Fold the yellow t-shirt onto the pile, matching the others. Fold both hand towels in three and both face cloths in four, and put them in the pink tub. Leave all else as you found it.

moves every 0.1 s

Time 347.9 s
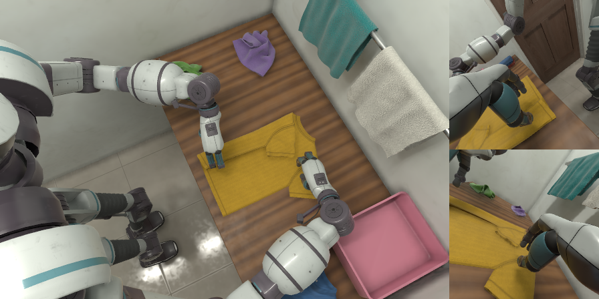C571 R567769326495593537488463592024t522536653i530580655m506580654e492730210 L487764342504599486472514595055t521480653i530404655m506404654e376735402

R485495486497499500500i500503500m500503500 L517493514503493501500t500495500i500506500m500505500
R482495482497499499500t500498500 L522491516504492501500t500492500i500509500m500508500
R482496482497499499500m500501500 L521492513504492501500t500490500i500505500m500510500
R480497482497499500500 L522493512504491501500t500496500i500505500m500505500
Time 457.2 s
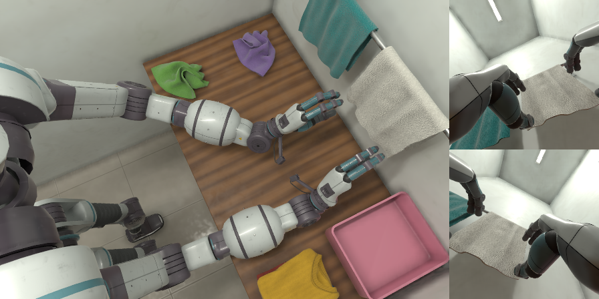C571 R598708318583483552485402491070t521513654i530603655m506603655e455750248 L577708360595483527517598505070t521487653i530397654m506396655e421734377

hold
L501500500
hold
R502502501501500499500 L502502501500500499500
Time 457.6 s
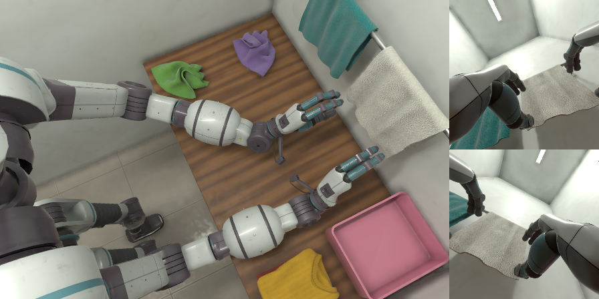C571 R598708318583483552485402491070t521513654i530603655m506603655e455750248 L577708360595483527517598505070t521487653i530397654m506396655e421734377

R505505502502500496500 L503504502501500496500
R508507504503500494500 L506506502502500494500
R510507506504500493500e521492508 L509507503502500493500
R512506507505500493500e527489506 L512507504502500492500
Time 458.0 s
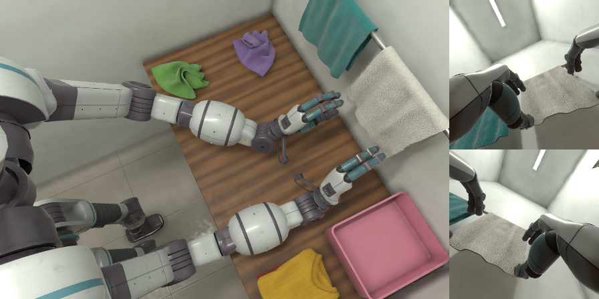C571 R600709319582476552479403487070t521513654i530603655m506603655e461747251 L578709360593476527523597507070t521487653i530397654m506396655e427732376

R515506507505500493500e531486507 L514505506503500491500
R517504507505500493500 L515504505503500491500
R518504508504500493500 L516505506502500492500
R518503509503500495500 L517504507501499494500
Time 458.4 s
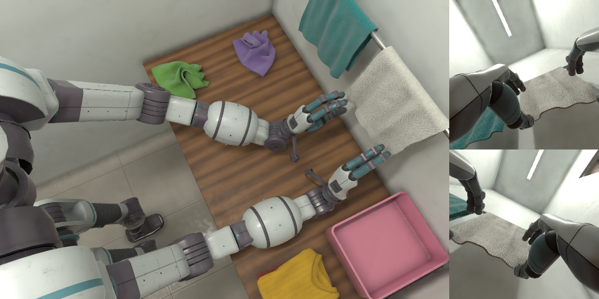C571 R606712323578461549467408480070t521513654i530603655m506603655e475740256 L585711363589462525537592511070t521487653i530397654m506396655e440727370

R519500509502500497500 L519501508501499497500
R519500509 L519501507501500499500
R520499509500500500500 L520500508500500499500
R516499507500500500500 L516500506
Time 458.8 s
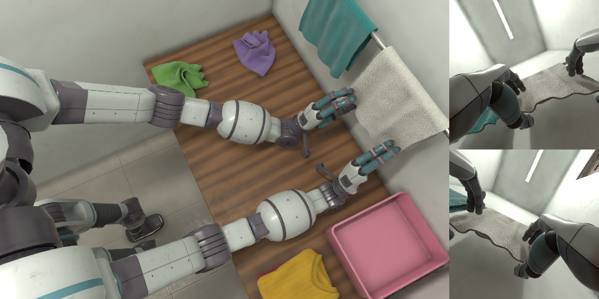C571 R614711326577458548464409477070t521513654i530603655m506603655e487732261 L592712366587457525541590512070t521487653i530397654m506396655e452720364

hold
L502501501
hold
hold
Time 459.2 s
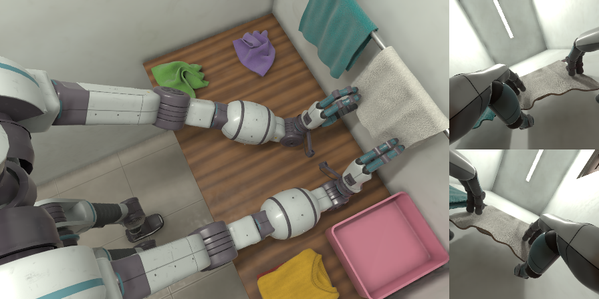C571 R617712327577458548464409477070t521513654i530603655m506603655e489730262 L595712367587458525541591512070t521487653i530397654m506396655e455718363

hold
hold
R501501501 L500500500
hold
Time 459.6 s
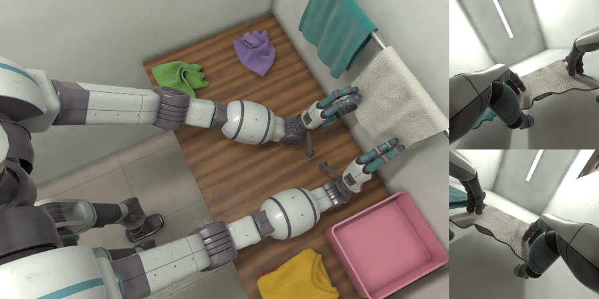C571 R617712327577458548464409477070t521513654i530603655m506603655e489730262 L595712367587458525541591512070t521487653i530397654m506396655e455718363

hold
hold
hold
hold
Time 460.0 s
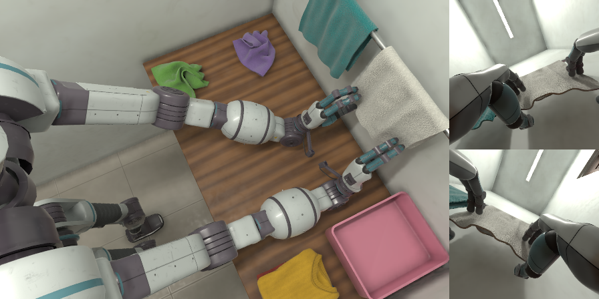C571 R617712327577458548464409477070t521513654i530603655m506603655e489729262 L595712367587458525541591512070t521487653i530397654m506396655e455718363

R499500499t500504500i500499500m500499500 Lt500497500i500501500m500501500
Rt500507500i500495500m500495500 L499499499t500494500i500505500m500505500
Rt500507500 Lt500494500
R499499500i500495500m500495500 L499499499t500495500i500505500m500505500
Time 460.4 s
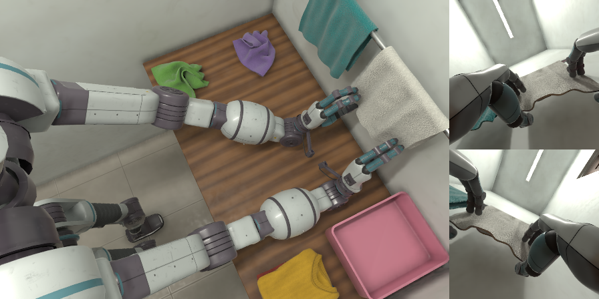C571 R616711327577458548464409477059t521519654i530599655m506599655e489730262 L594711367587458526540591512060t521482653i530401654m506401655e454719363

R499499500t500503500i500495500m500495500 L499499500t500496500i500505500m500506500
R499499499t500503500i500495500m500495500 Lt500497500i500505500m500506500
R499499499t500504500i500495500m500495500 L498500500t500497500i500505500m500506500
R499499499t500504500i500495500m500495500 L498499499t500497500i500505500m500506500
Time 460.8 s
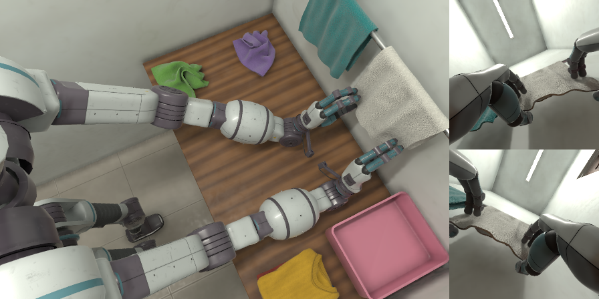C571 R616711327577458548464409478051t521522654i530594655m506593655e488731261 L594711366587458525541591512051t521478653i530406655m506407655e454719364

R498499500t500504500i500495500m500495500 Lt500496500i500505500m500506500
R499498500t500504500i500495500m500495500 L499499500t500496500i500505500m500506500
R499499500t500505500i500495500m500495500 L499499500t500496500i500505500m500506500
R499499499t500505500i500495500m500495500 L499499499t500496500i500505500m500506500
